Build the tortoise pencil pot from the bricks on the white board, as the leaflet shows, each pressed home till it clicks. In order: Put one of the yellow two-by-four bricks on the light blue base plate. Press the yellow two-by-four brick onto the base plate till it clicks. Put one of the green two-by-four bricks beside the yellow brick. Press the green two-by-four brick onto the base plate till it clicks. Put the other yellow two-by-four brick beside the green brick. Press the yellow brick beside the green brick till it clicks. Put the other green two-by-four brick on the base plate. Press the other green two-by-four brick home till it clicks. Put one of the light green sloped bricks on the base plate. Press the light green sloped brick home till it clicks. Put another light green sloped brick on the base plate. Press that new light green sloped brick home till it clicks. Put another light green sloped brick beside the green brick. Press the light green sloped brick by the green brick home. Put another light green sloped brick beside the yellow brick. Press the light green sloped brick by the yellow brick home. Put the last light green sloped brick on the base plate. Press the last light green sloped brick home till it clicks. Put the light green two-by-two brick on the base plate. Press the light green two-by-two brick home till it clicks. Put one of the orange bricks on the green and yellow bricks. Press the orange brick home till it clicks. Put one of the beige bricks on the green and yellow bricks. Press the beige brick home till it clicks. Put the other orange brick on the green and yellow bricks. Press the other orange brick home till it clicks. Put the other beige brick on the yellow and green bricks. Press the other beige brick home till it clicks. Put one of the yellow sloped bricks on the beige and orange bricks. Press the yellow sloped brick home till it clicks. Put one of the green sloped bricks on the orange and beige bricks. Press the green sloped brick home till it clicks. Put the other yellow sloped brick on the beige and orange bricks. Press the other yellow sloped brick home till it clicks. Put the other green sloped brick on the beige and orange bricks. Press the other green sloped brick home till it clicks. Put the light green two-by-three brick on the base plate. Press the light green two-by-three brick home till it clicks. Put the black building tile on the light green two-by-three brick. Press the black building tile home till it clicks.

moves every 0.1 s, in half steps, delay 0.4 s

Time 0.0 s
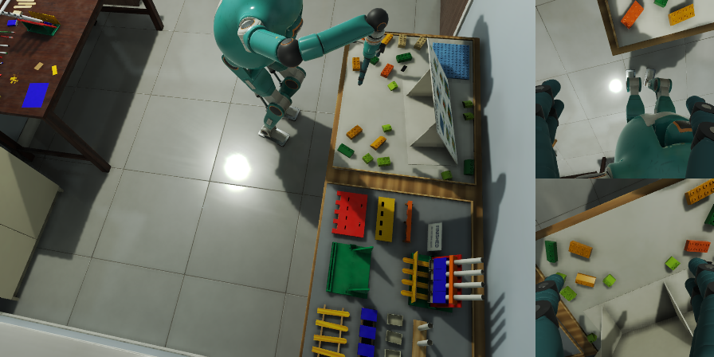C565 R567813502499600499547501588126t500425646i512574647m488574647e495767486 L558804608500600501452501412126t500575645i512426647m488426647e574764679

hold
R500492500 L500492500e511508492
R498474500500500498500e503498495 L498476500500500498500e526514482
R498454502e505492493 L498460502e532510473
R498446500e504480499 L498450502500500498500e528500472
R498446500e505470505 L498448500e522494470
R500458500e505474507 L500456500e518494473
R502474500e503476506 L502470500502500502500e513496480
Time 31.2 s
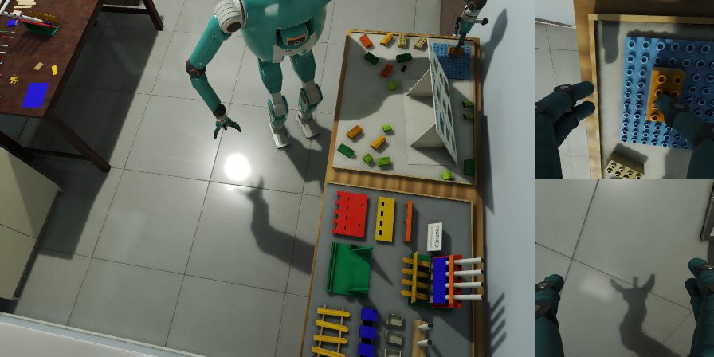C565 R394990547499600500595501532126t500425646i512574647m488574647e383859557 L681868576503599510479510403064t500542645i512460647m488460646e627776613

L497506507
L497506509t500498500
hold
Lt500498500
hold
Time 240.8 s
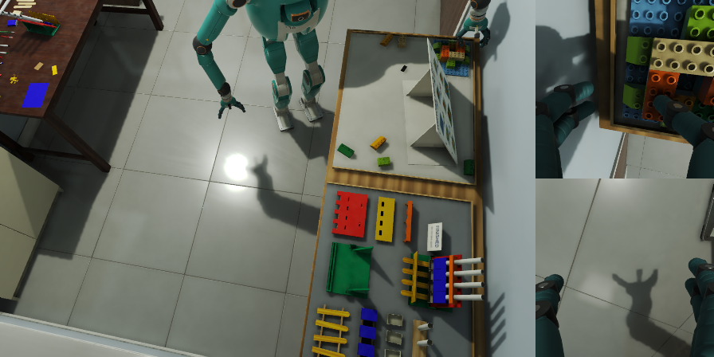C565 R399990580499600500595501530126t500425646i512574647m488574647e389859591 L690862563518598495404518520061t500539644i512460647m488460646e635781621

Lt500504502
Lt500503501i500501500
Lt500503501
Lt500504501
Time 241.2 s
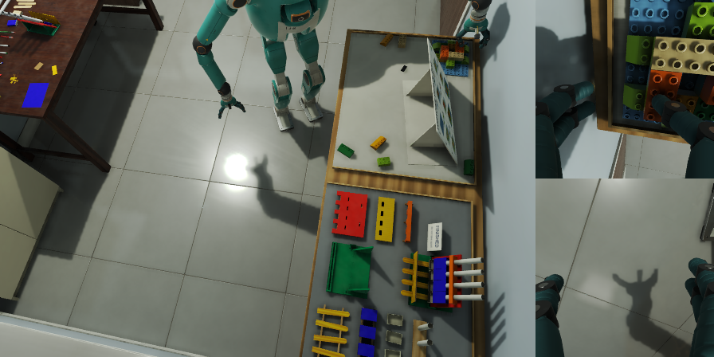C565 R399990581499600500595501530126t500425646i512574647m488574647e389859591 L691863563515599496403516521061t500538645i512460647m488461646e635781620

L500500500
L500494500500500498500t500504500
L498494498499500494500
L495496497499500494500
L498504498499500496500t500501500
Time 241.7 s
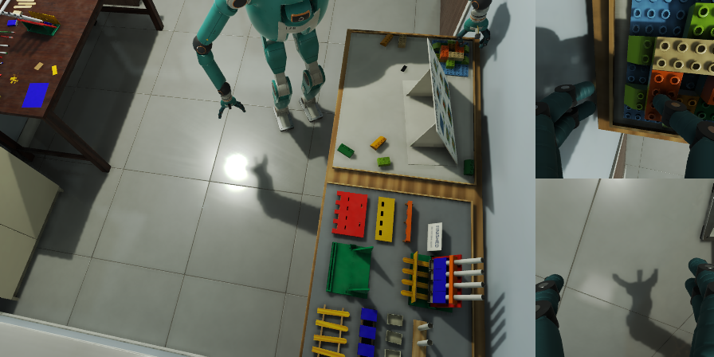C565 R399990580499600500595501530126t500425646i512574647m488574647e389859591 L691863563516599496404517520061t500539646i512461647m488461646e635781620

L500512500t500500499
L500520500
L498528500
L500534500t500501501
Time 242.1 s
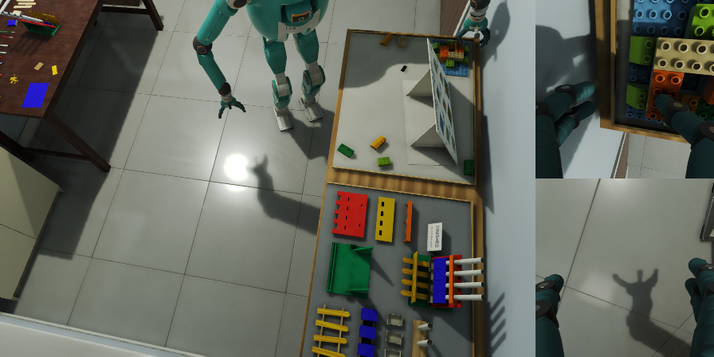C565 R400990580499600500595501530126t500425646i512574647m488574647e389859591 L690862563519598496404519521063t500542646i512461647m488461646e635780621

L500538500
L500538500
Lt500505503
L508536497t500508503
